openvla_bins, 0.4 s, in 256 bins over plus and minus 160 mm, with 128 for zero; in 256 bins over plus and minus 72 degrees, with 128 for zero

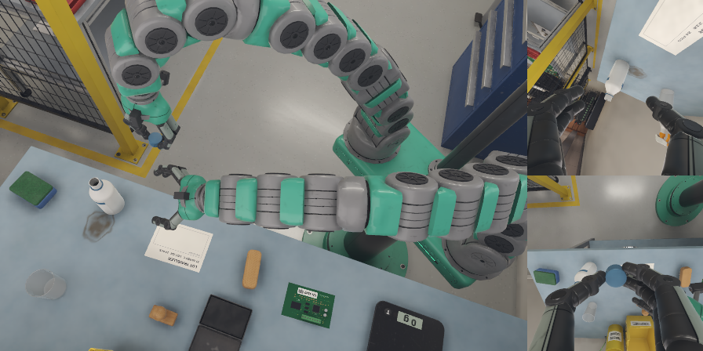R -235 -83 789, -11 45 88, 95 32 -4, 21, tips 0 -20 145, 12 18 147, -12 18 147. L -230 47 817, -78 1 63, -9 99 -13, 88, tips 0 53 146, 12 -52 147, -12 -52 147. Camera 943, 6 -44 -90

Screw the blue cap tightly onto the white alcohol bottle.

134 120 127 130 127 118 12 128 128 128 128 128 128 128 128 128 77 125 150 106 125 145 170 128 126 128 128 131 128 128 131 128
